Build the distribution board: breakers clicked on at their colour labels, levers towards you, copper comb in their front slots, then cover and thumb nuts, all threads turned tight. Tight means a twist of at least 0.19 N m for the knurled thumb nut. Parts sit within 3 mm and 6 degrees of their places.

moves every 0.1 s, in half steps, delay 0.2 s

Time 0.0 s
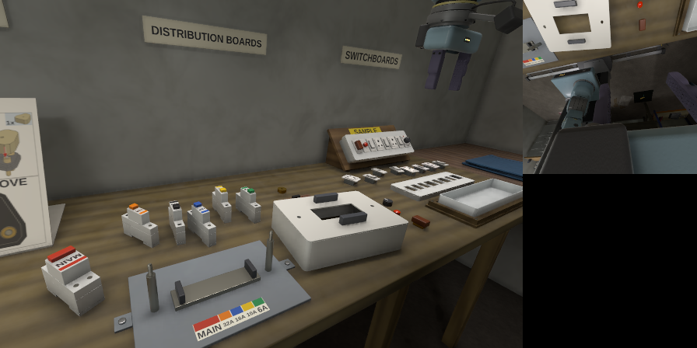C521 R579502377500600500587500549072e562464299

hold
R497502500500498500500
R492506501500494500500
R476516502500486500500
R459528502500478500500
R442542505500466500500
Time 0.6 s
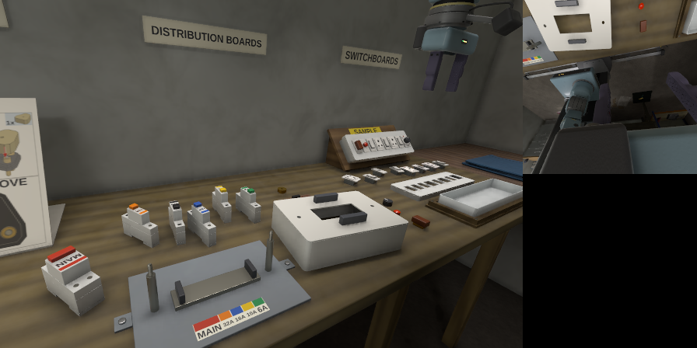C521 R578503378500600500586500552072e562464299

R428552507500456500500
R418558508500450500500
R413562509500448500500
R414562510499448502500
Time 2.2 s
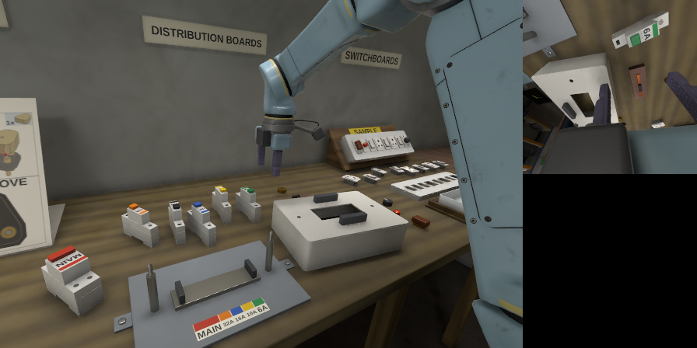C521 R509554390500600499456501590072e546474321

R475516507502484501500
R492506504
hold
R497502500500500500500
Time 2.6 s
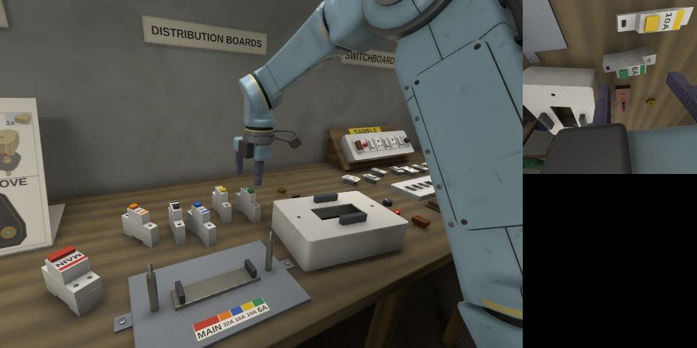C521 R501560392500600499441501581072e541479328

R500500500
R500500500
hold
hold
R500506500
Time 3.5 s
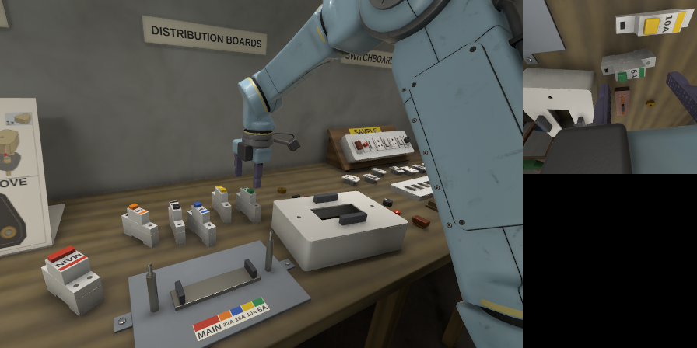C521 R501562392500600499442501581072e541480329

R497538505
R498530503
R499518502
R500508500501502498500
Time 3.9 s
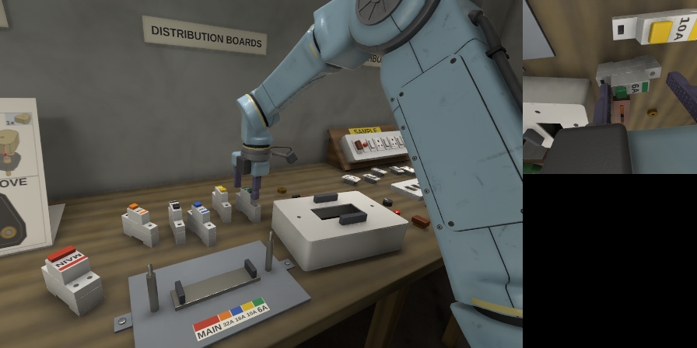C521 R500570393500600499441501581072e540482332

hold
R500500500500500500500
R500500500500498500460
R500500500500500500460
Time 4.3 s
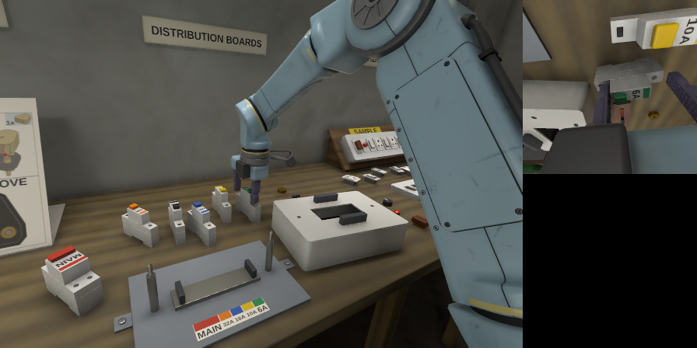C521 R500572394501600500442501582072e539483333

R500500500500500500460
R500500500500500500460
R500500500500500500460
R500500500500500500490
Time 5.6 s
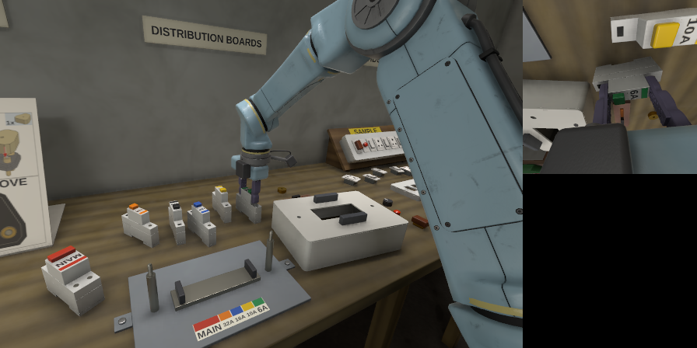C521 R500572394501600500442501581045e539483333

R499426484
R501416461500502500500
R501420437500504500500
R500444411500506500500
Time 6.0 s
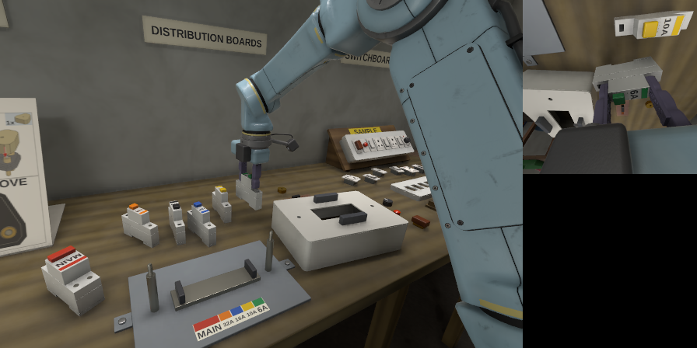C521 R500560391501600500442501582045e540480329

R499472396500506500500
R500490387500506500500
R501498385499506502500
R501510385497506500500
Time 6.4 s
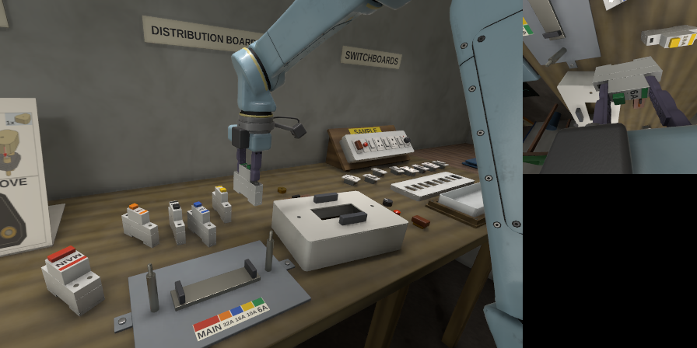C521 R500550371501600500446500584045e544470312

R500520387498506499500
R500532401500506500500
R501540420500506500500
R500534448
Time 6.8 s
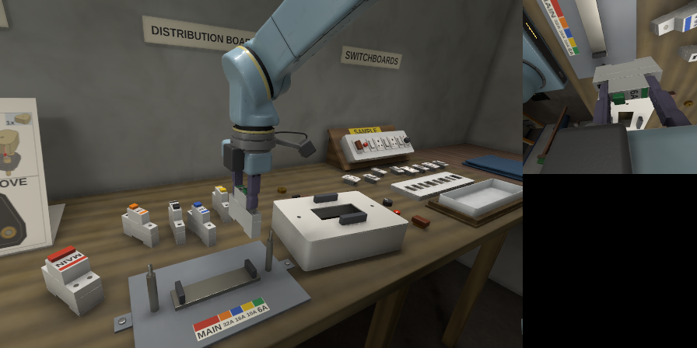C521 R500553346501600499449501586045e547464295

R499520470
R501510488
hold
hold
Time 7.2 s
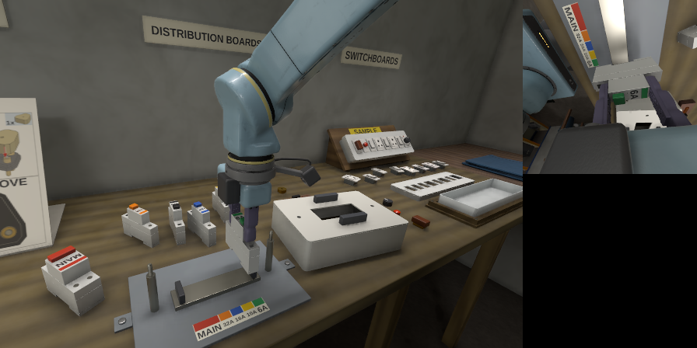C521 R500559336501600499451501587045e548463290

hold
hold
R500508500
R500518500502500501500
R500530500
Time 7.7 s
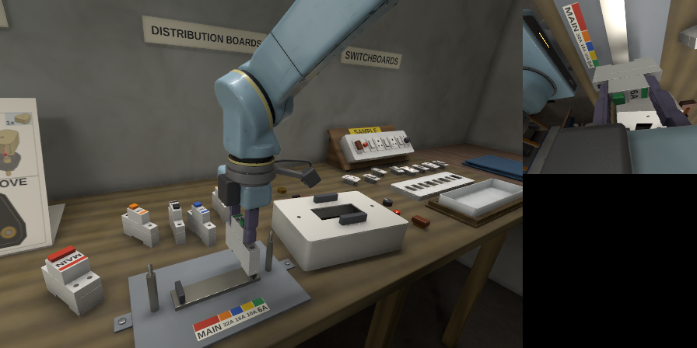C521 R500560336501600499451501587045e548463290

R501534498
R503530500
R504522501
R503520502
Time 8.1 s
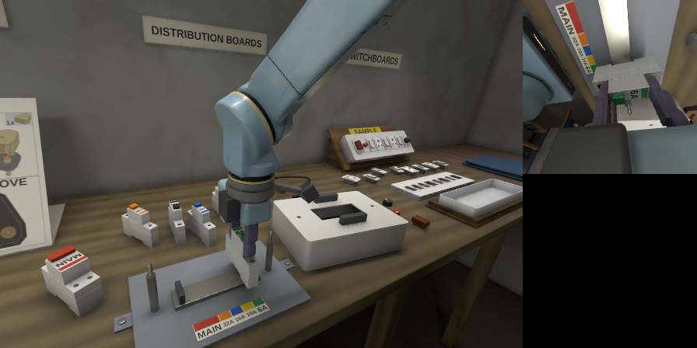C521 R500566336500600500451501587045e547464293

R503520502
R502522501
R500528500
R499534502
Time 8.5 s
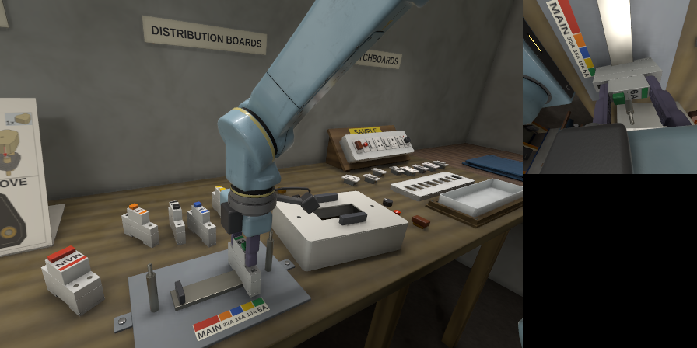C521 R501570336500600500451500587045e545465296

R499538502
R499536502
R499532502
R499522502
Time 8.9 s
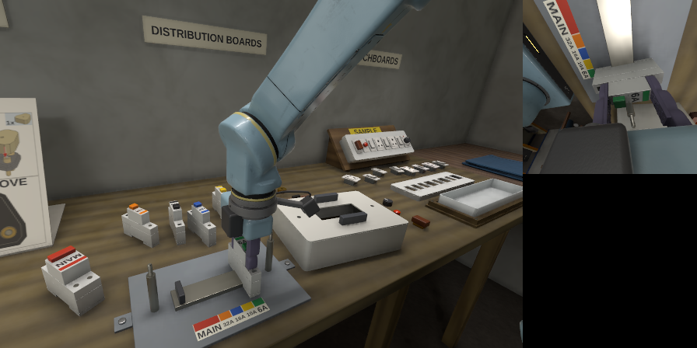C521 R501571336500600500451500587045e545465297

R499508502
R499498502
R500490500
R500488500
hold
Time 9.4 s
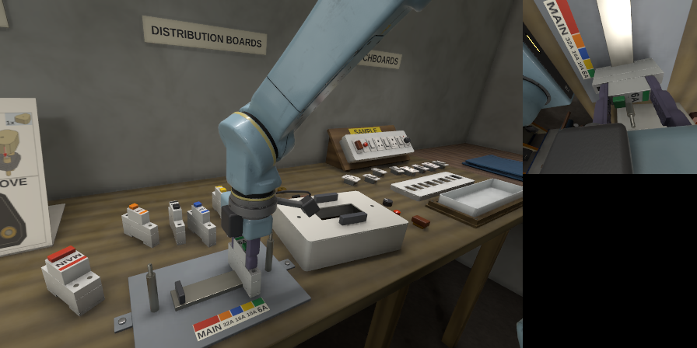C521 R501571336500600500451500587045e545465296

hold
R500488500500500500510
R500488500500500500509
hold
hold
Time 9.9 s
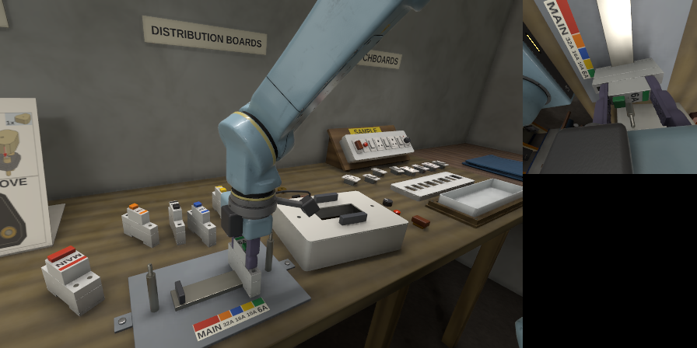C521 R501571336500600500451500587045e545465296

hold
R501500498
R502490497
R502474497
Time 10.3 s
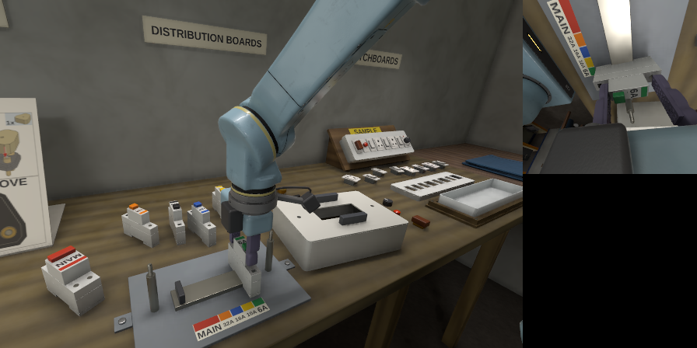C521 R501570336500600500451500587054e545464295

R500458500
R499446502
R497452510500500500518
R493470527
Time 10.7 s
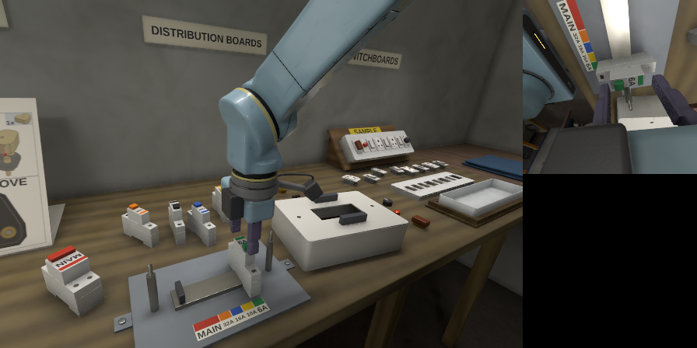C521 R501563336500600500451500587054e547463291

R485486548
R478496568
R472500583
R468502595
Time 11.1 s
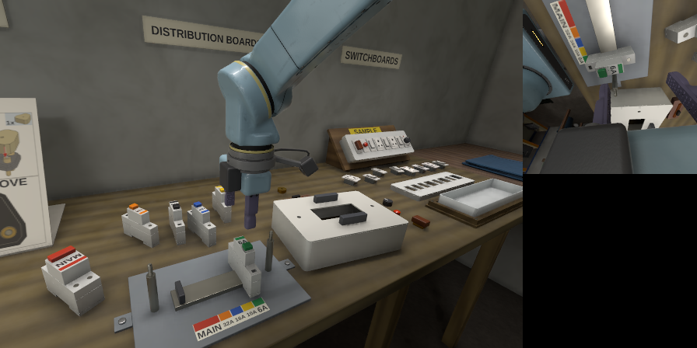C521 R499557344500600500451500587072e548463292

R468502603
R468502603500502500500
R468500600
R470500597
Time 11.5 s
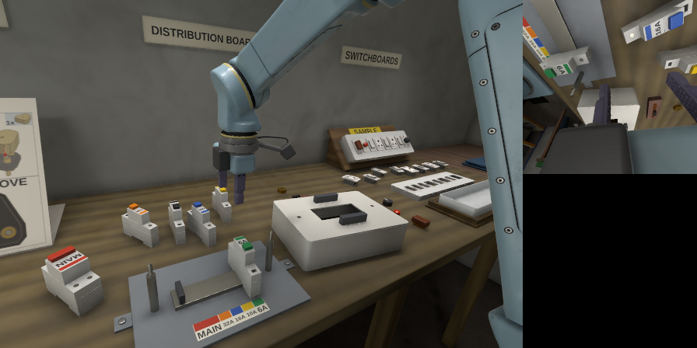C521 R492557365500600500452501588072e542469308

R473508589
R476518574
R481522553
R489520532
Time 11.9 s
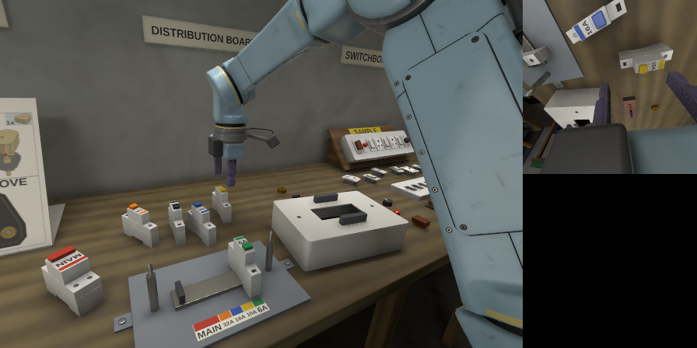C521 R486558385500600499452501588072e535478324

R495512514
hold
hold
R500500500
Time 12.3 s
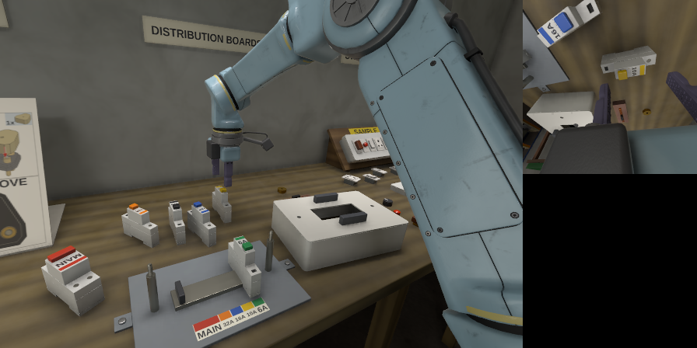C521 R484561391500600500452501588072e532484331

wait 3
R500506500
R499512502
R498524503
R495532504501500498500
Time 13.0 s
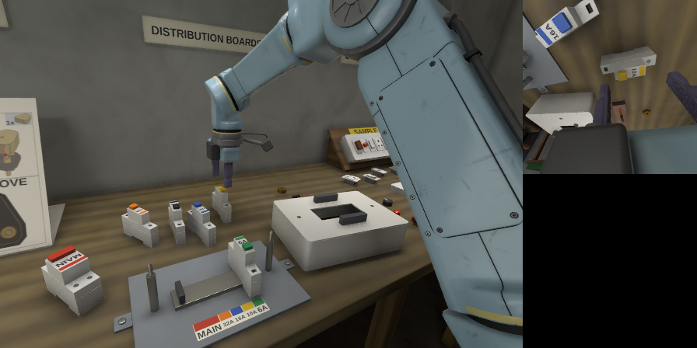C521 R484562391500600500452500588072e532484331

R495538504
R495536504
R498526503
R499516502
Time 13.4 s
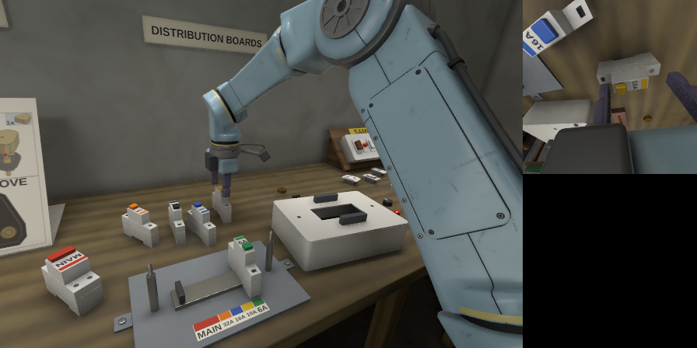C521 R483569392501600500452500588072e531486333

hold
hold
R500500500500500500460
R500500500500500500460
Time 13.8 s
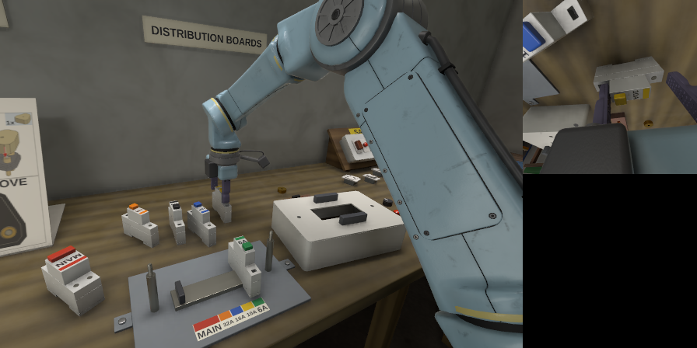C521 R483572392501600500452500588072e530488335

R500500500500500500460
R500500500500500500460
R500500500500500500460
R500500500500500500490
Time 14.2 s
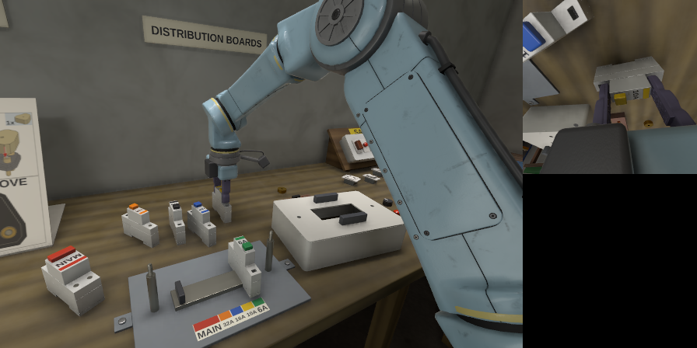C521 R483572392501600500452500588045e530488335

R500500500500500500490
R500500500500500500490
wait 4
R500490500
R500478500
R500454497
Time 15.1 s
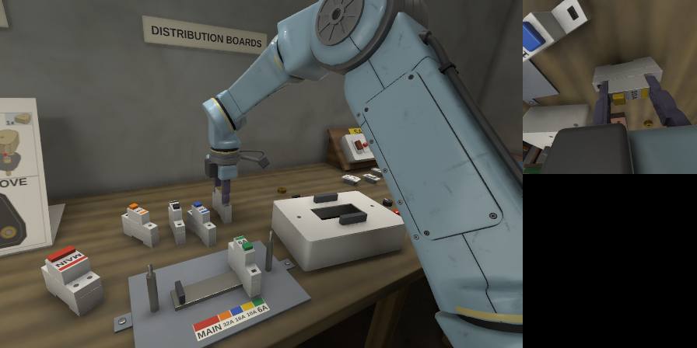C521 R483572392501600500452500588045e530488335

R501432491
R504416474500500500500
R509414453
R515428432
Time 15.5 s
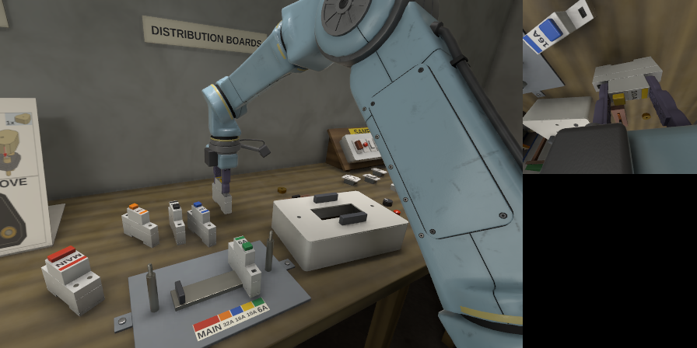C521 R483563392501600500452500588045e531485332

R519448415
R520472404
R523488396
R524498394
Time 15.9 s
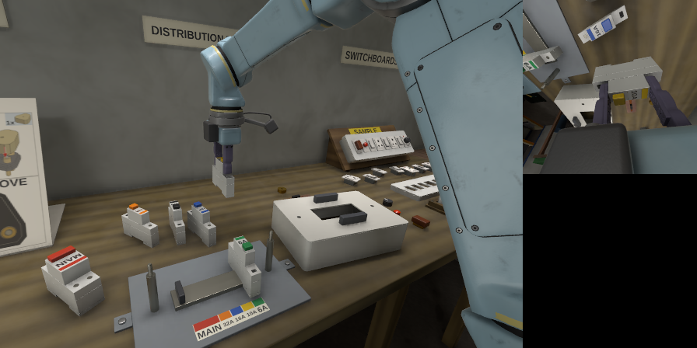C521 R486548378501600500452500588045e537475318

R523500396500498500500
R522498398
R521498402
R519502415
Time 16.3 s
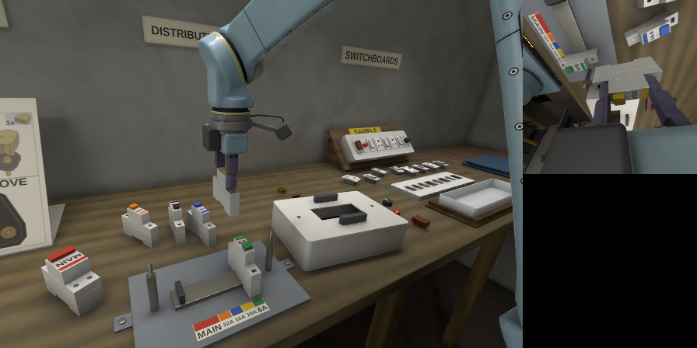C521 R491547355501600500452500588045e543466301

R513506433
R509510457
R505510479
R503508492
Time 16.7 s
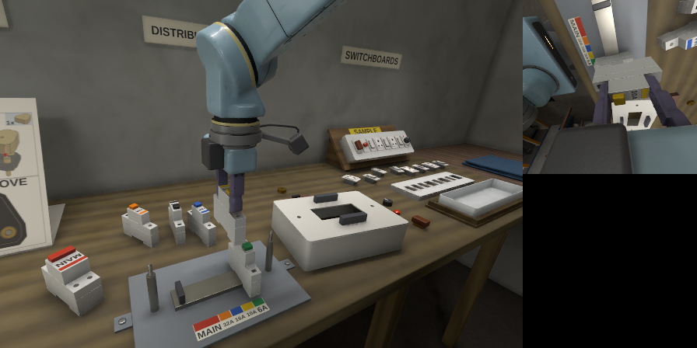C521 R495548336501600500451500587045e549462287

hold
R498498499
hold
hold
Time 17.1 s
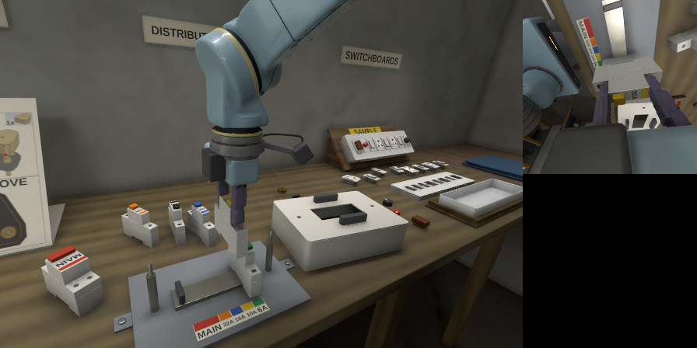C521 R495550333501600500451500587045e549462285

hold
R502506501
R502516501
R503532502
R505544503502500501500
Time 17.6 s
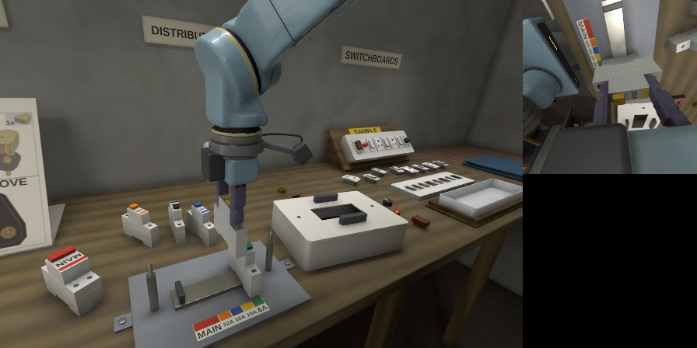C521 R495550333501600500451500587045e549462285

R508548503
R506542502
R503534502
R502528501
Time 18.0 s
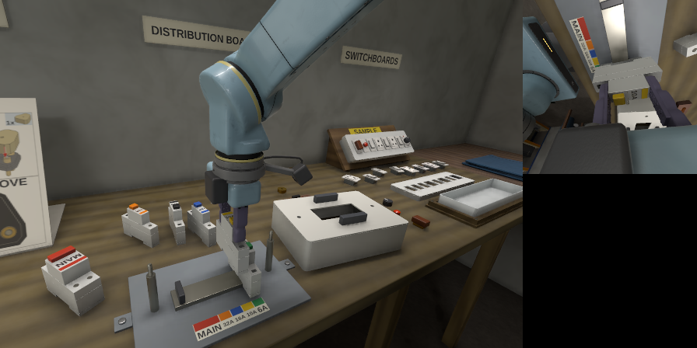C521 R496559334501600501451500587045e547463289

R502526501
R500526500
R500526500
R500528500
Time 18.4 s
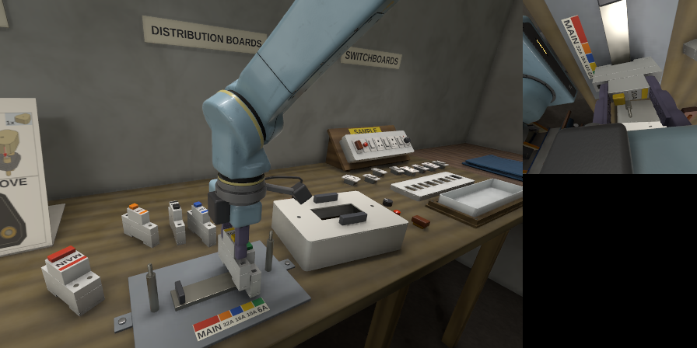C521 R497566334501600501451500587045e545464293

R500528500
R500528500
R499534502
R499536502
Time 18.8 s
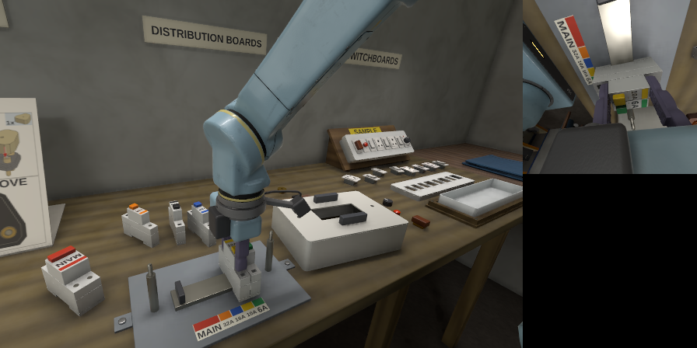C521 R497570334500600501452499587045e543465296

R499534502
R499530502500498500500
R499520502
R499506502
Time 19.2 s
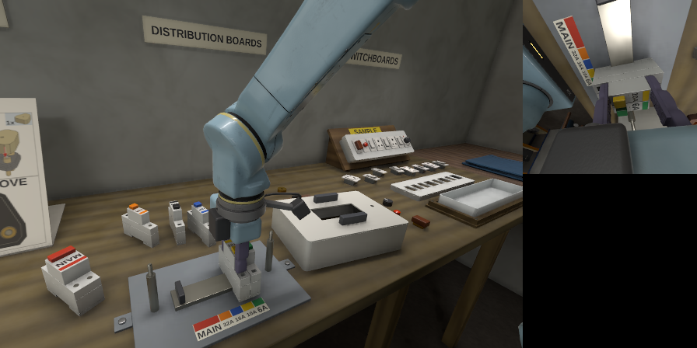C521 R497571334500600501452499588045e543465297

R497496500
R497488500
R497486500
hold
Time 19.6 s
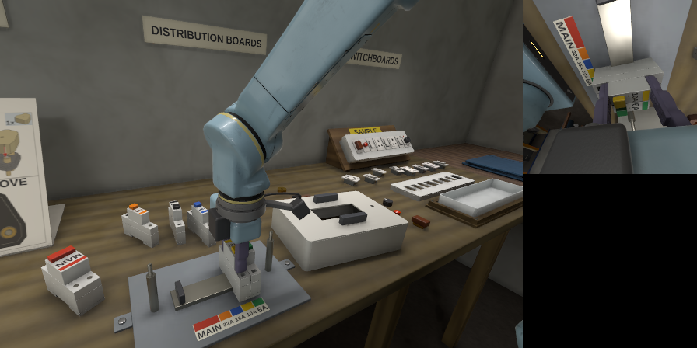C521 R497571334500600501452500588045e543465296

hold
R497488500500498500510
R497488500500498500509
R499490502
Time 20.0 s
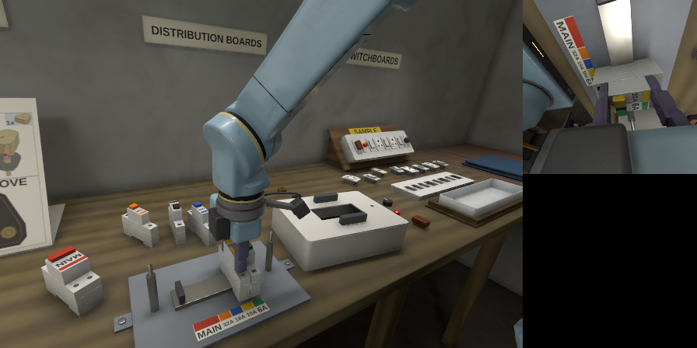C521 R497571334501600500452500588045e543465296

hold
R500498500
R501498498
R502486497
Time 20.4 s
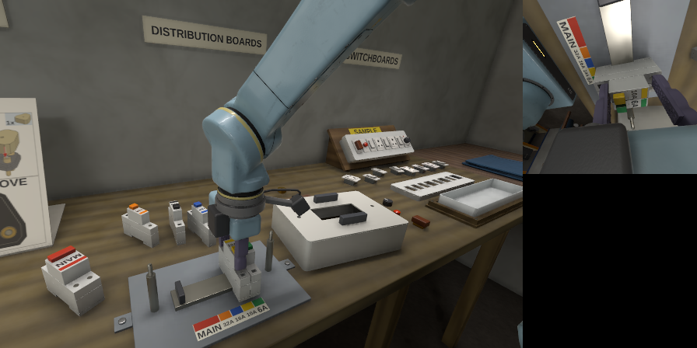C521 R497570334501600500451500587054e544465295

R502468497
R500452500
R499446504
R491454516500498500518
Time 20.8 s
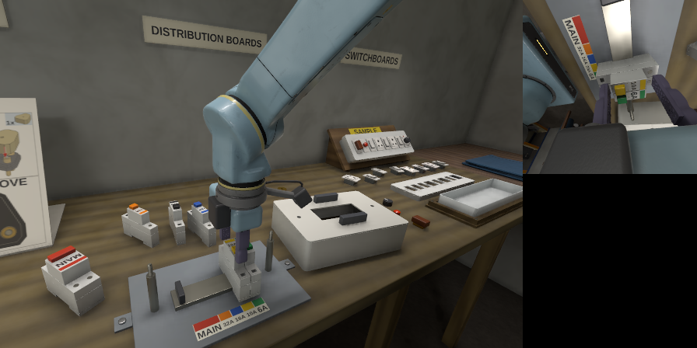C521 R497565334501600500451500587054e545464293

R482474532500494500500
R471492553500490500500
R460498572500486500500
R452500584500484500500
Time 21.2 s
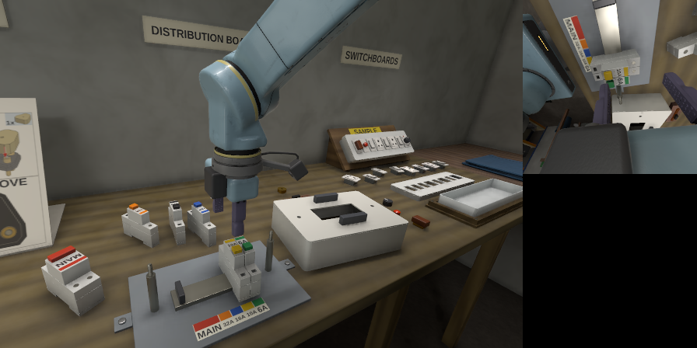C521 R494557339500600501448500586072e547463291

R449502591500482500500
R453506587500484500500
R460516572500486500500
R470522552500490500500
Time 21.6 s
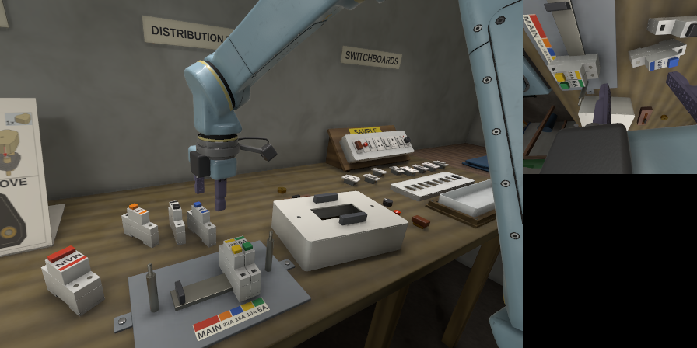C521 R484557357501600500438500578072e539469306

R482520532500494500500
R492512514
R497506505
hold
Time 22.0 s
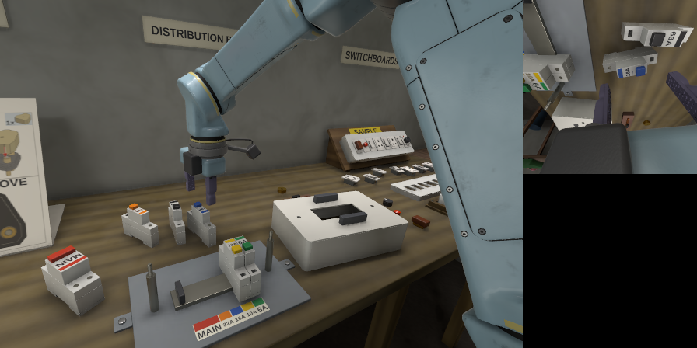C521 R479561367501600500433501574072e534475318

hold
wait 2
R500504500
R499512502
R498524503
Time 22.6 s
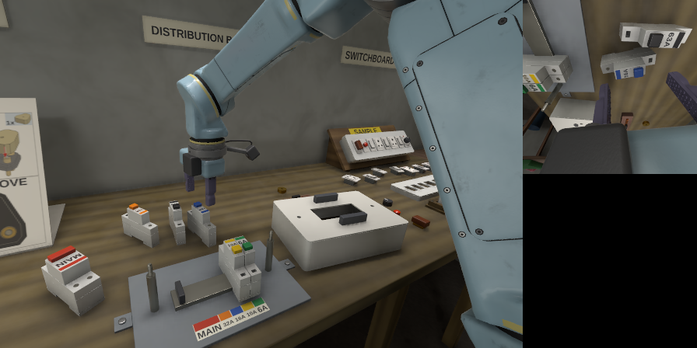C521 R479561367501600500433500574072e533476318

R497534505
R497538505
R497536505
R498526503
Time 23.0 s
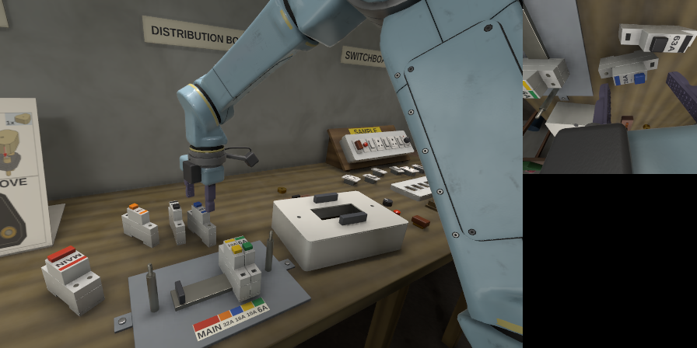C521 R478566368501600500433501574072e532477321

R499516502502498501500
hold
R500502500500500500500
hold
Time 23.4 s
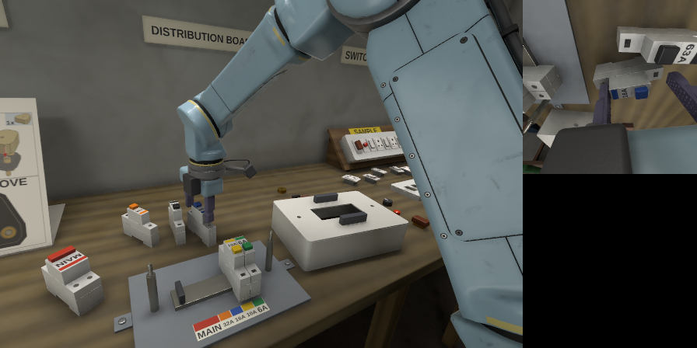C521 R478572369501600500433500574072e530479323

R500500500500500500460
R500500500500500500460
R500500500500500500460
R499500502500500500460
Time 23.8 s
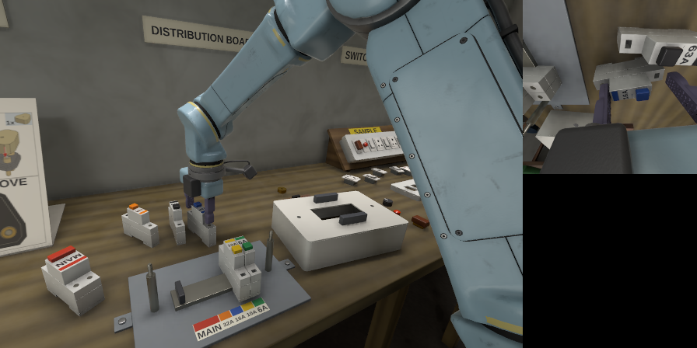C521 R478572369501600500433500574067e530479323

R499500502500500500460
R500500500500500500490
R500500500500500500490
R500500500500500500490
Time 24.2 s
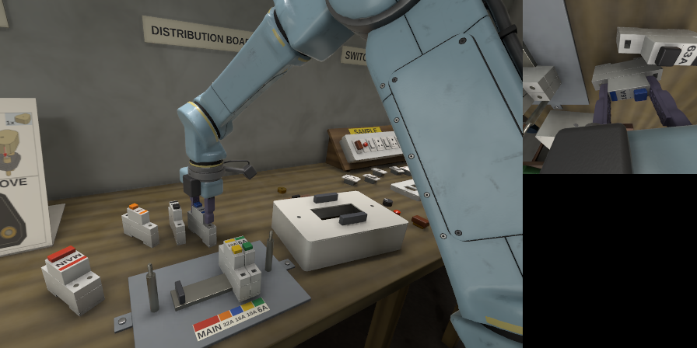C521 R478572369501600500433500574045e530479323

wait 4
R500490500
R500476500
R500450497500504500500
R499428494500510500500
R499414487500524500500
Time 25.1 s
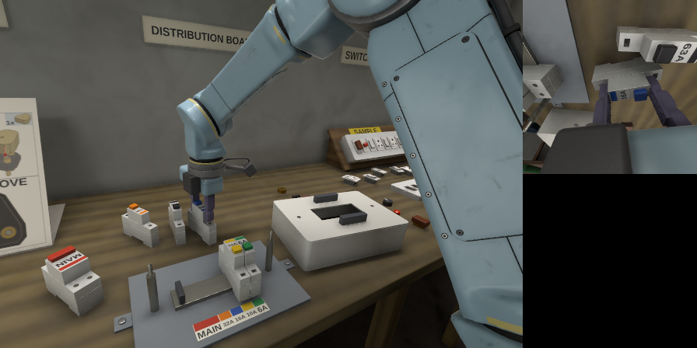C521 R478570369501600500433500574045e531479322

R500414480500540500500
R498430472500560500500
R499452467500574500500
R498476464500580500500
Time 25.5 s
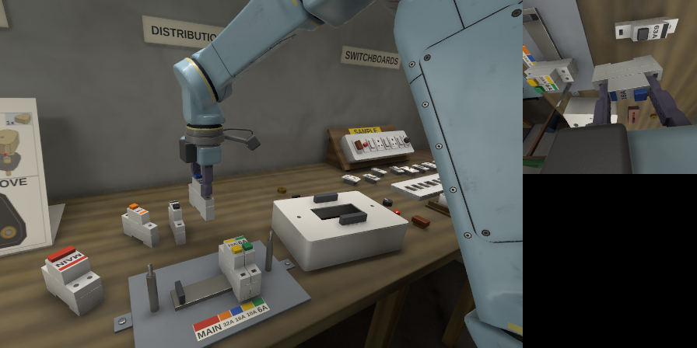C521 R478553366501600500447500585045e534474315

R497492466500584500500
R496500468500586500500
R497500470501586498500
R497498473501586498500
